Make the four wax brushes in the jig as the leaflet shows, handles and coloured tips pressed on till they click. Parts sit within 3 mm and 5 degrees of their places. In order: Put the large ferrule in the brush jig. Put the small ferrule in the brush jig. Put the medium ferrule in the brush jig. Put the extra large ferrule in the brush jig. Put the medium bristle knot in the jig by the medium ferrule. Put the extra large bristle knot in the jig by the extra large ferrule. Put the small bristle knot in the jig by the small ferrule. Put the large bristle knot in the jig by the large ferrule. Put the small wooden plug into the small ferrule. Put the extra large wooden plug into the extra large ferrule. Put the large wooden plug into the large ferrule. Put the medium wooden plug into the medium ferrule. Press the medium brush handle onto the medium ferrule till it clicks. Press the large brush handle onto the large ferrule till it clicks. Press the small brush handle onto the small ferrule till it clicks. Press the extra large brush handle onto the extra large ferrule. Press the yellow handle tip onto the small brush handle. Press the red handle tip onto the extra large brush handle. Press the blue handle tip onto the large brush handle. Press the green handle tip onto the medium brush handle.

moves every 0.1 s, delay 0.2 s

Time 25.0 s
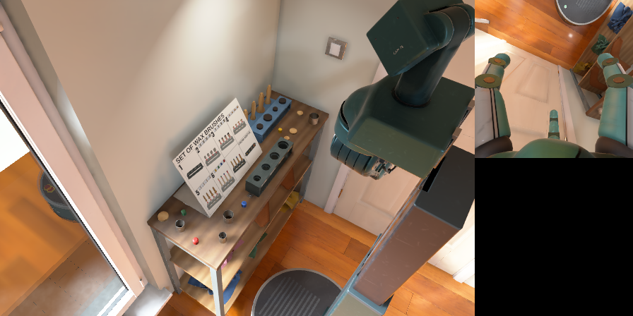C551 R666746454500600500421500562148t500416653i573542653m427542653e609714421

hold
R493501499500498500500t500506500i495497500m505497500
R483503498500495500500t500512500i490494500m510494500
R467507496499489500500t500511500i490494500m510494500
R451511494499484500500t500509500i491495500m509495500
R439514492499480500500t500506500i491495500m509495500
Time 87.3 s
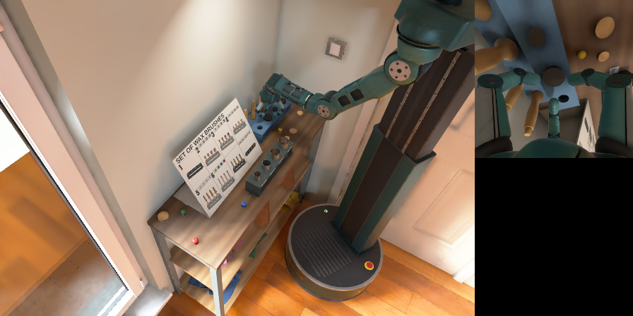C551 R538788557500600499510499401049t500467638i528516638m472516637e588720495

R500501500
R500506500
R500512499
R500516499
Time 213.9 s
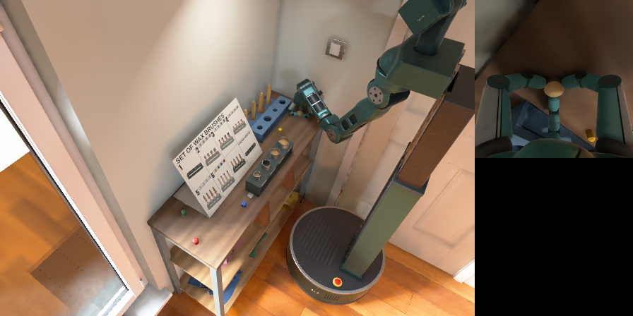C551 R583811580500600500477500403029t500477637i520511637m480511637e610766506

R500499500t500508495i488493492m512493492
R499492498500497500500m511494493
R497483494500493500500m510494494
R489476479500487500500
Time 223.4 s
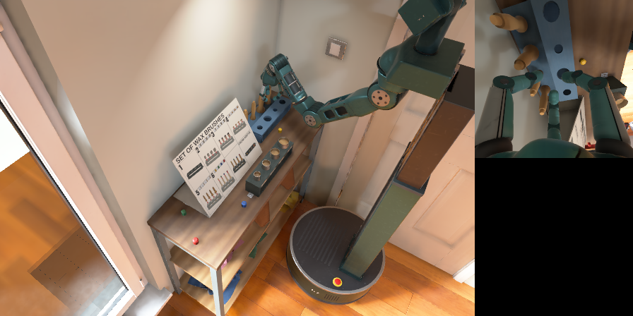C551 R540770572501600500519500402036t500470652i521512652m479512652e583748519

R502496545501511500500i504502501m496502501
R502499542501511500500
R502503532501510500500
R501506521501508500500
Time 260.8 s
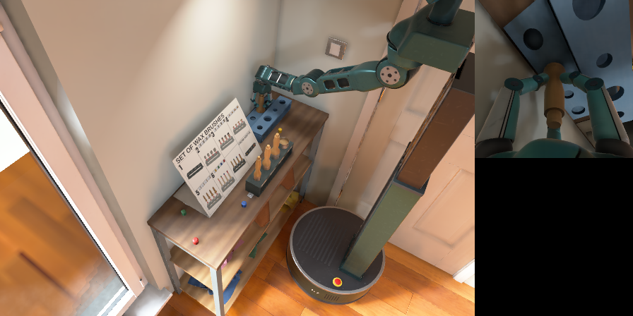C551 R531795583500600500494500400020t500482652i517510652m485509652e576716523

Rt500530480i462478467
Rm538478466
R500500500t500529481
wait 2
R500497500e499496501
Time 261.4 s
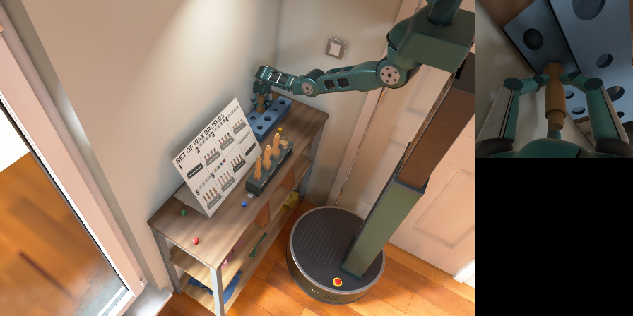C551 R531796583500600500494500400018t500484651i516509651m486508652e576716523

R500492500e499490501
R500486500e499485500
R500485500e500485500
R500490500e500490500
hold
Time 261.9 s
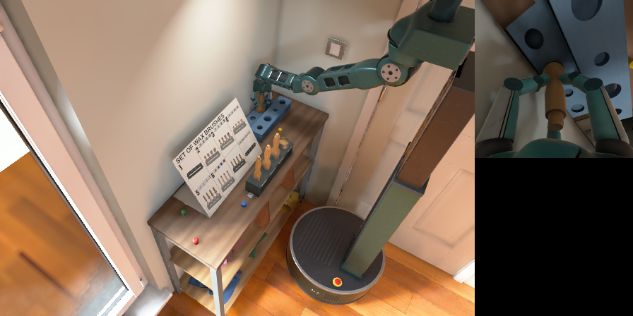C551 R531793583500600500494500400018t500484651i516509651m486508652e576713523

hold
R500490498
R500479495501498501500
R503474484501494501500
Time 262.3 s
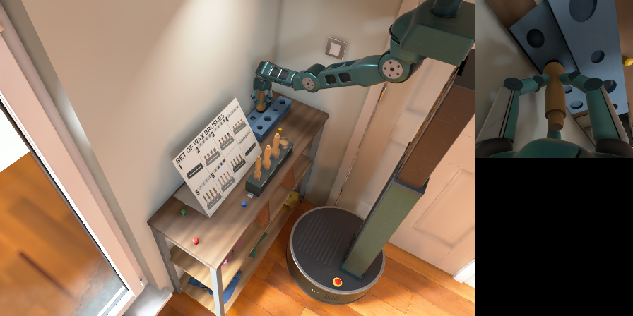C551 R531790583500600500494500400018t500484651i516509651m486508652e576711523

R506474474500491501500
R508476465500489500500
R511481454500485499500
R515488443499481498500i461479467m539479466
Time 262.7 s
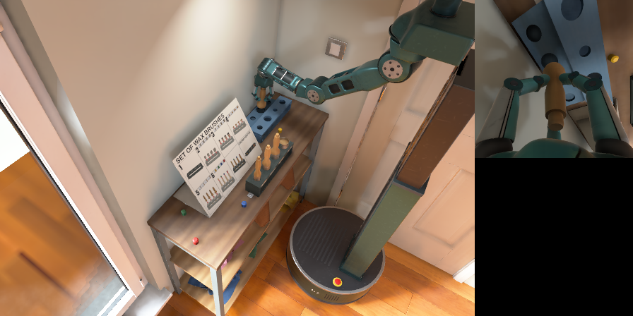C551 R533780576498600502503502400018t500484651i516509651m486508652e585725512

R520492436499478498500i461479467m539479466
R523492434499478499500i461479467m539479466
R523489435499478499500i461479467m539479466
R522484436498479499500i461479467m539479466
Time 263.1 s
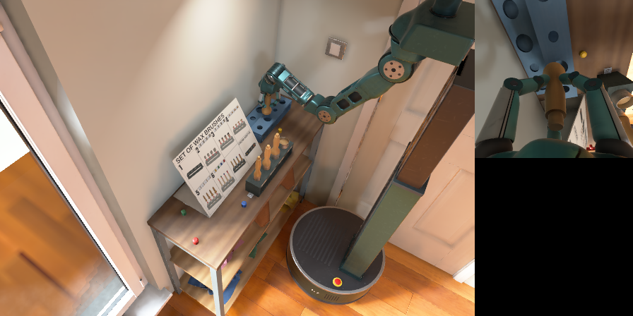C551 R539774553499600502529502404018t500484651i516509651m486508652e598738496

R521481437498480499500i461479467m539479466
R520481440498481499500i461479467m539480466
R516484447499483499500i461479467m539480466
R513489457499486499500i461479467m539480466
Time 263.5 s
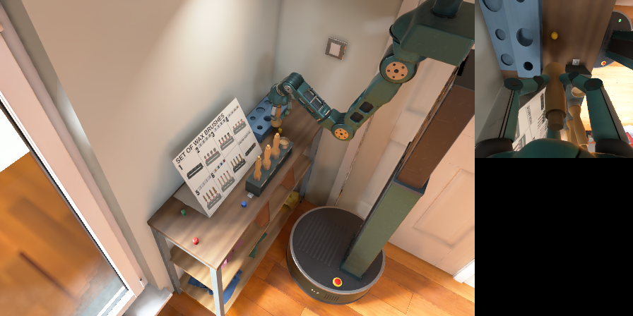C551 R548768527499600501555501417018t500484651i516509651m486508652e610743484

R509498470499489499500i461479467m539480466
R505505481499491499500i461479467m539480466
R502508491i461479467m539480466
R500508497499498500500i461479467m539480467
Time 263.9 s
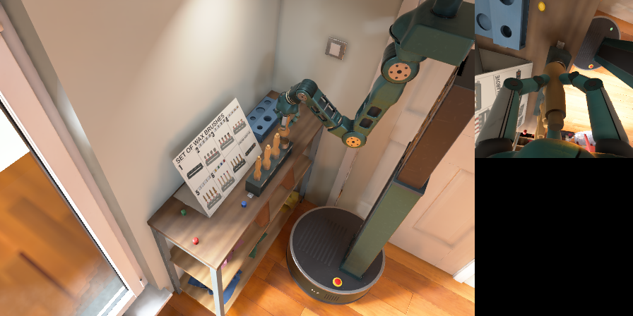C551 R552764512500600501569501427018t500484651i516509651m486508652e616744480

Ri461479467m539480467
R500502500i461479467m539480466
Ri461480467m539480466
Ri461480467m539480467
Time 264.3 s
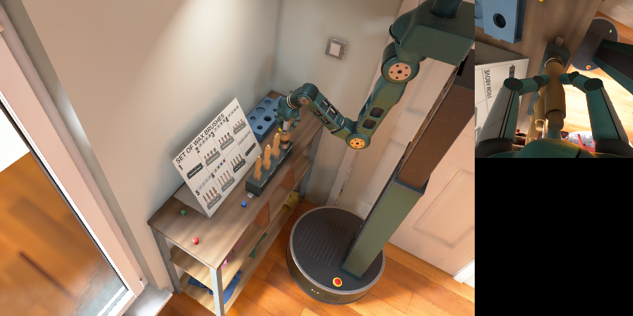C551 R553767510500600500572500431018t500484651i516509651m486508652e618744479

R500501500i461480467m539480467
R500506500i461480467m539480467
R501512500i461480467m539480466
R501513500i461480467m539480466
R500512500i461480467m539480467
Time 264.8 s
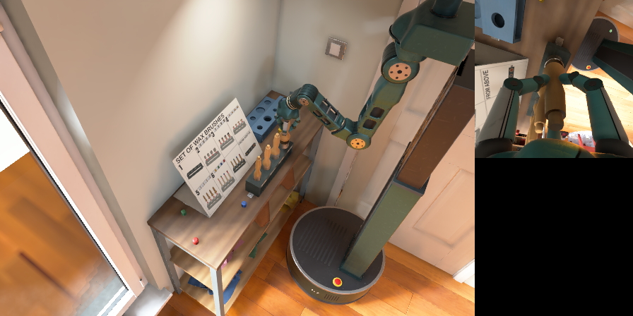C551 R553769510500600500572500431018t500484651i516509651m486508652e619744479

R500511500i461480467m539480467
R500510500i461480467m539480467
R500510500i461480467m539481467
R500509500i461480467m539481467
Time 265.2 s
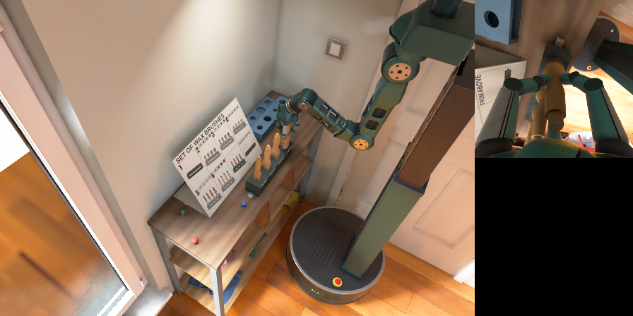C551 R553774510500600500572500431018t500484651i516509651m486508652e622745478

R501510500i461480467m539481467
R501513500i461480467m539481466
Rt500529481i463478469m538478467
hold
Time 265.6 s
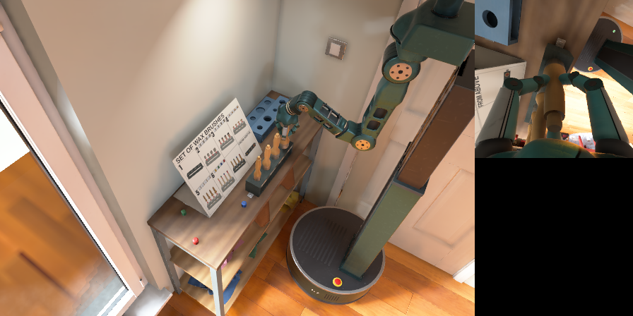C551 R553776510499600501572501431017t500484651i516509651m486508651e623745478

hold
R501506500t500516492i479488488m522487487
R501501500t500499500i499500500m501500500
R501501500i501500500m499500500
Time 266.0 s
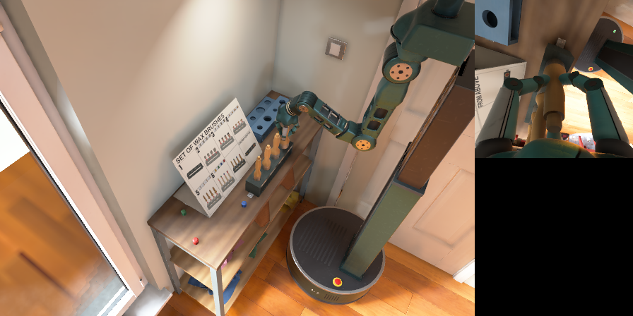C551 R553775510499600500572501431018t500484651i516509651m485508651e623745478

Rt500499500
R501501500t500499499i501500499m499500499
Rt500498500i501501500m499501500
R500498500t500492500i506504500m493504500
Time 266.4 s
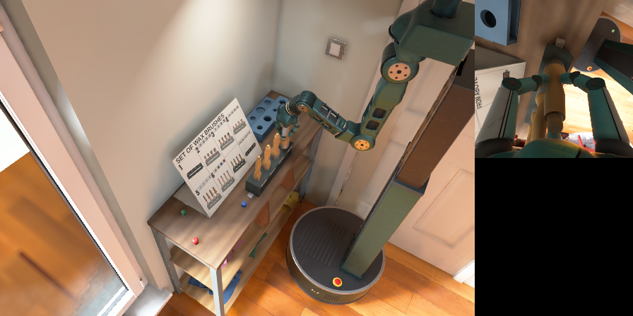C551 R553776510500600500572500431023t500481651i518510651m483510652e623745478

R500496500t500490501i507504501m492504500
R499488500t500493501i505503501m494503500
R500479500t500498501i502501501
R500467500t500500501
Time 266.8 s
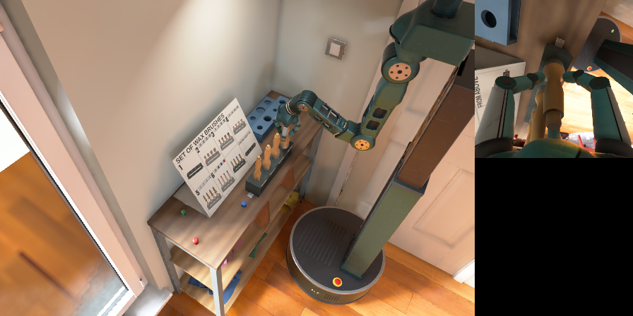C551 R553775510500600500572500431037t500473651i523513652m477513652e622745478

R500460500
R499456500500501500500m500500501
R498458503500504500500
R492472516500513501500
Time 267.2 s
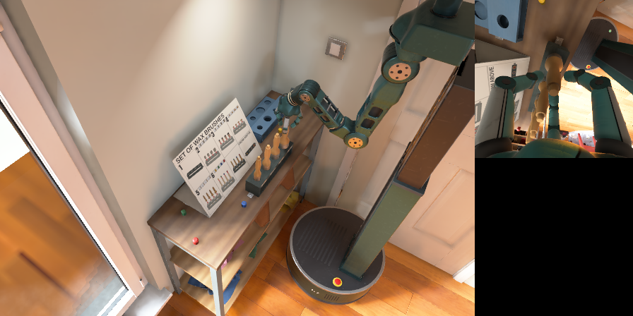C551 R553761510500600500572501431040t500472652i524514652m476514652e616744480

R487491531500523501500
R491518539500525502500
R500539541501523502500
R509553538501520502500
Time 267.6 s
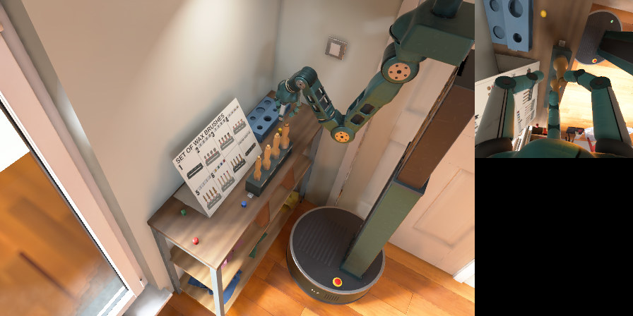C551 R549754520497600501552502414040t500472653i524514652m476514653e604741486

R511555535502520503500
R509555536502521503500
R506554538501522503500
R504551535501521502500
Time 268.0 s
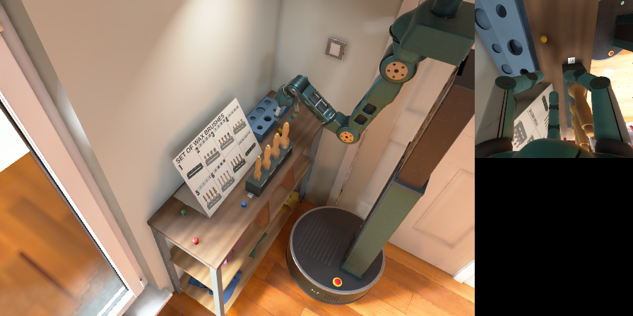C551 R552772533495600502528503404040t500472653i524514652m476514653e611743485

R503546528501519502500
R502535517501515502500
R501524508501510502500
R500513502501505501500
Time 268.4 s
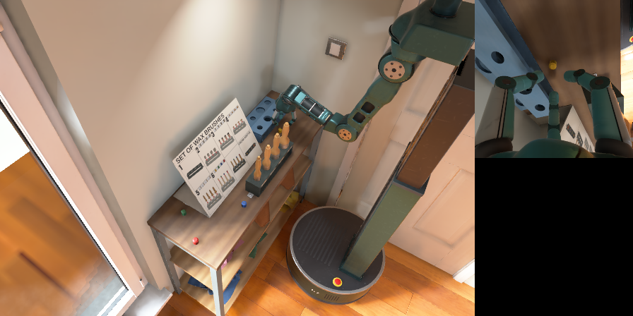C551 R554792547494600504500504400040t500472653i524514652m476514653e611743488

hold
hold
R500500500500500500500
R500501500t500503500i498499500m503498500
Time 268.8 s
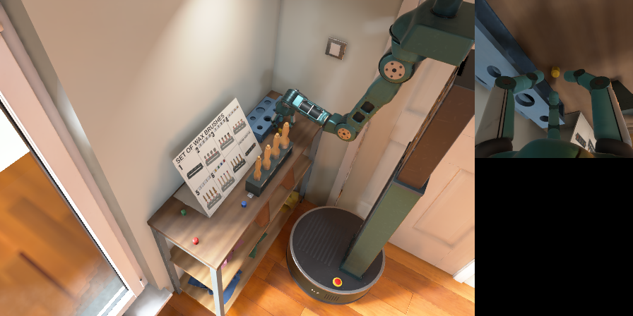C551 R554796548493600505493504400040t500472653i524514652m476514653e610743488

R500507500t500505500i496498500m504497500
R500513499t500502500i498499500m502499500
R501517499t500508497i489494496m511494495
R500518500t500502500i498499500m501499500
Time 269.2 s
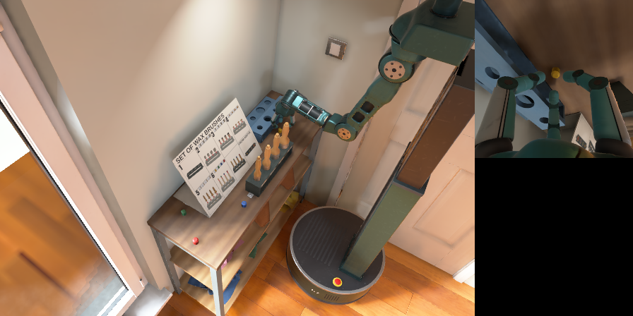C551 R554798548493600505493504400033t500475653i522513652m479512653e610743488

R500516500t500506498i493496497m508496497
R500511500t500511495i487492493m514492493
R500506500t500498501i503502501m497502501
Rt500494503i507504504
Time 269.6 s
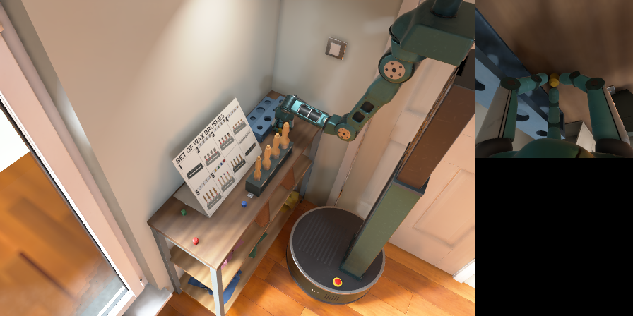C551 R554805548493600505493504400020t500481651i516509650m485509650e610742488

Rt500493503i508505504m491505504
Rt500497501i504502502m496503502
Rt500503500i498499500m501499501
Rt500505500i495497500m505497500
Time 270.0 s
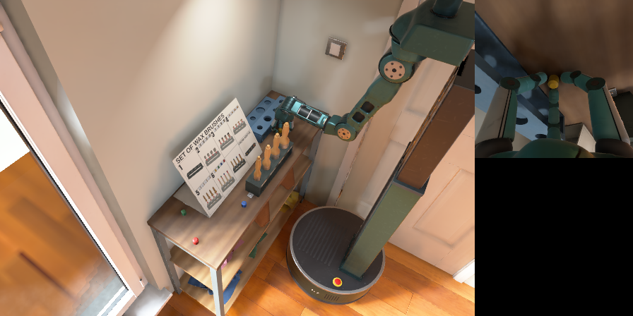C551 R554806548493600505493504400030t500477653i520512653m480512653e610742488

Rt500505500
Rt500505500i495497500m505497500
Rt500505500i495497500m505497500
Rt500505500i495497500m505497500
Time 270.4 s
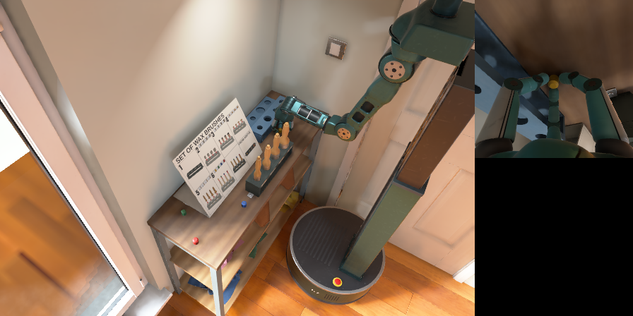C551 R554806548493600505493504400020t500482653i516509653m484509653e610742488

Rt500501499i498499499m502499499
Rt500508495i488493493m512493493
Rt500516491i479488486m521488486
Rt500521488i473485481m527485481
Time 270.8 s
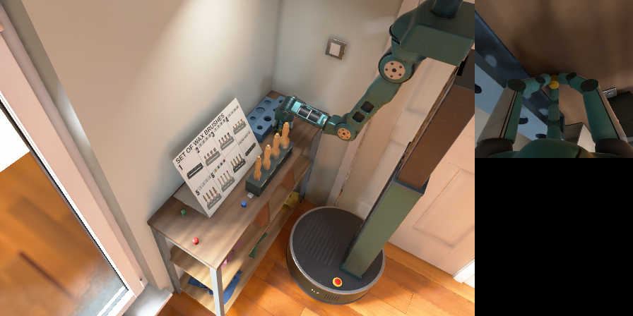C551 R554806548493600505493504400015t500484653i514508653m486508653e610742488

R500498500
R500490499500498500500i475485482
R498479495501495500500
R491467484501488499500m525485482
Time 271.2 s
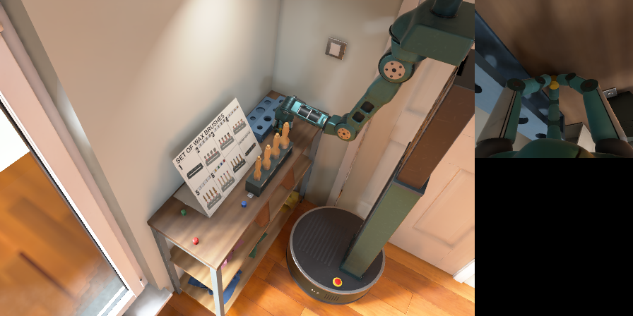C551 R554804548493600505494504400012t500486652i512507652m488507652e610743488

R484460471501481499500
R476459460501475498500
R470462453500472497500
R465465451499471498500
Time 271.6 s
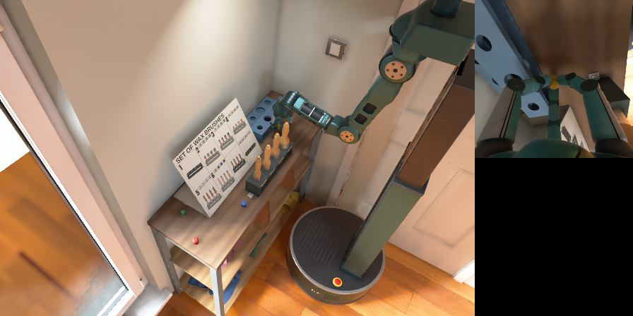C551 R548789537493600505518506402012t500486652i512507652m488507652e612743485

R462466452498471499500
R463466453498472499500
R465464451498474500500
R471463448498478501500
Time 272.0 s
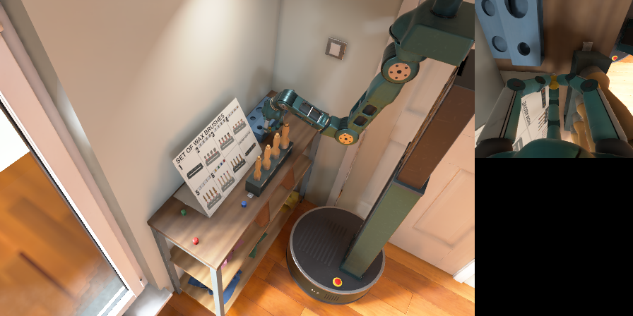C551 R535777520494600502551505414012t500486652i512507652m488507652e608743483

R478462446499482501500
R486462444500485501500
R491463442500488500500
R495465441499490500500
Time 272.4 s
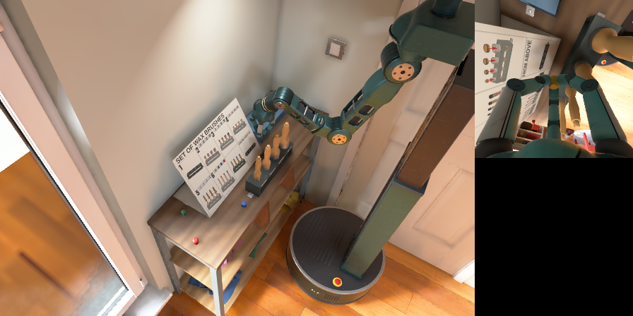C551 R524762499493600500574505433012t500486652i512507652m488507652e598740481

R496467442499491499500
R498474448499492499500
R499482457499493499500
R500493470498494499500
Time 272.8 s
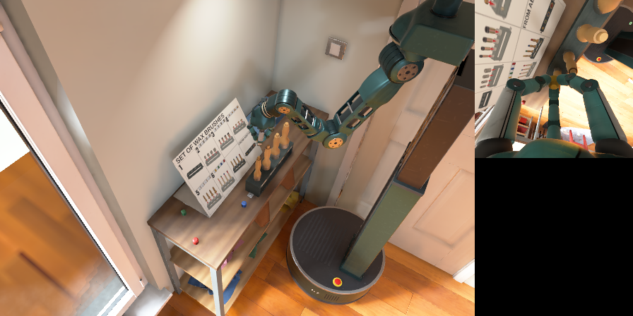C551 R522748475493600499583505445012t500486652i512507652m488507652e590737473

R500501480498495499500
R500506490
R500508497
hold
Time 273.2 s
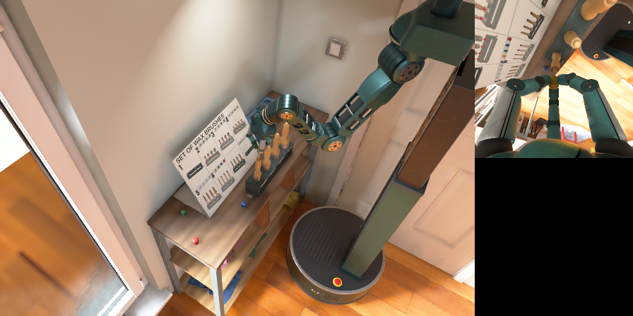C551 R522746463495600497587503451012t500486652i512507652m488507652e586735467

hold
hold
R500506501501499500500
R500513501502500500500
R500516501
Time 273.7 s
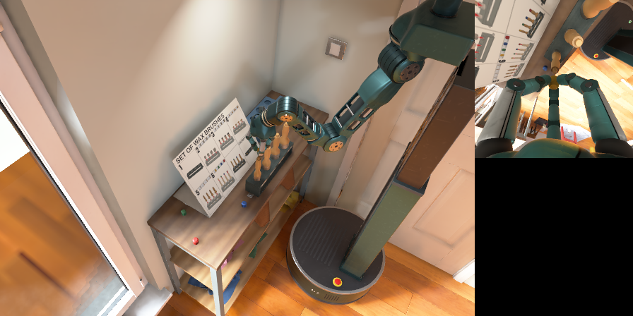C551 R522747463495600497587503451012t500486652i512507652m488507652e588735467

R500513500501500500500
R500511500
R500510500
R500509500i475484482m525485482
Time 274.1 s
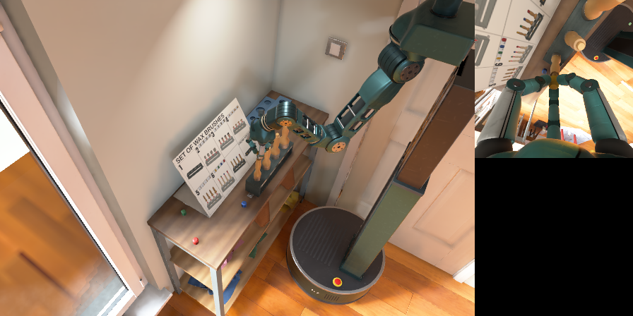C551 R522753463495600499588504452012t500486652i512507652m488507652e591737468

R500509500i475484482m525485482
R500509500i475484482m525485482
R500509500i476484482m525485482
Ri476484482m524485482
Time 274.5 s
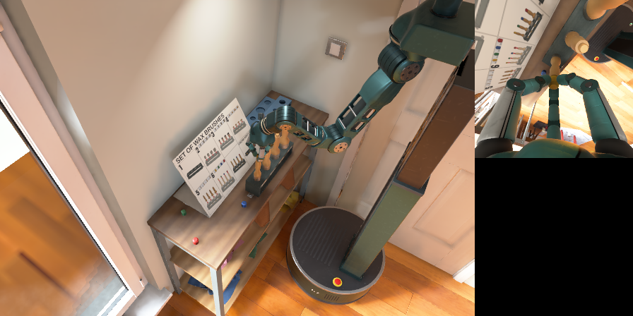C551 R522756463495600499588504452012t500486652i512507652m488507652e593738468

R500507500i476484482m524485482
Ri476485482m524485482
Ri476485483m524485483
Ri477485483m524485483
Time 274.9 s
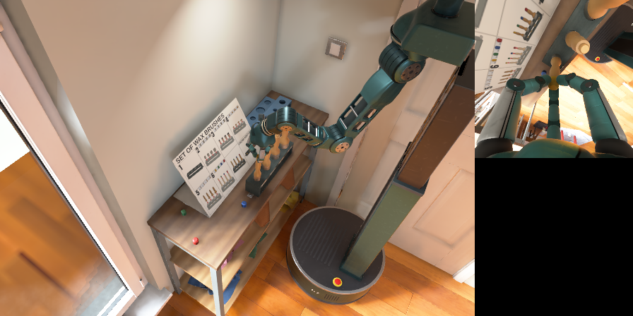C551 R522757463494600499588505452011t500486652i512507651m488507651e593738468

Ri477485483m523485483
Rt500515492i482488488m518488488
R500503500t500505498i493496497m507496497
R500501500t500499500i500500501m500500501
R499501500t500499500i501500500m499500500
Rt500499499i501501499m499501499
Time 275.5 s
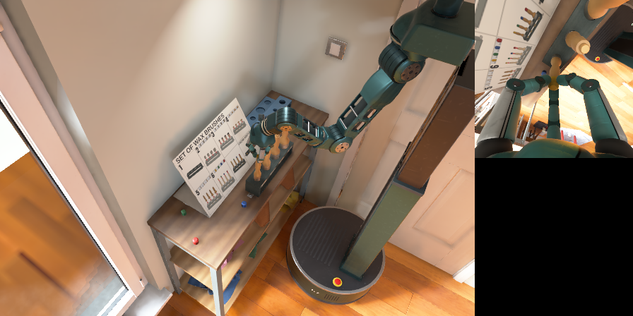C551 R522757463494600499588504452012t500485652i512507651m488507652e593738468

Rt500498499i502501499m499501499
Rt500494500i505503500m495503500
R501498501t500492501i507504501m493504501
R500495501t500495501
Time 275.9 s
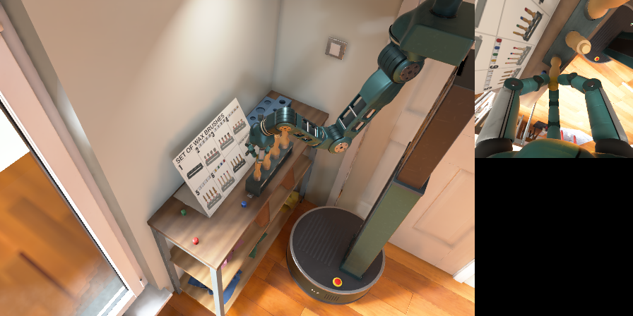C551 R522758463495600499588504452018t500482651i515508651m486508652e593738468

R500486500
R501478502500502500500
R507475511501511501500
R514477524503521502500
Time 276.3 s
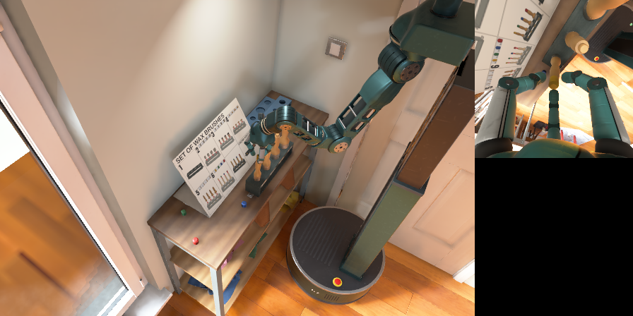C551 R522754463495600499587504452031t500476652i521512652m479512653e591737468

R524484541504526503500
R531491555504527504500t500499500
R535496562504527505500
R536497564504527506500
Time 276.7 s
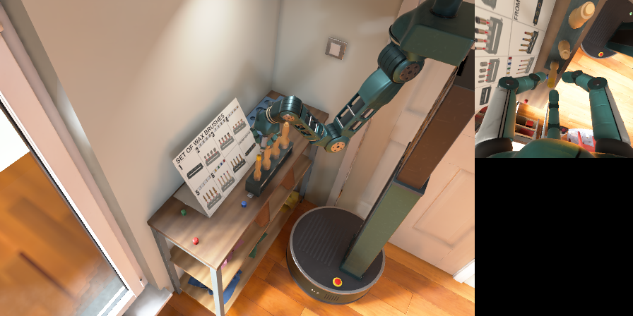C551 R527746472492600503573508433032t500476652i521512652m479512653e590737469

R536498563504528506500
R536497562503530507500
R536496561502531508500
R536495562502531508500
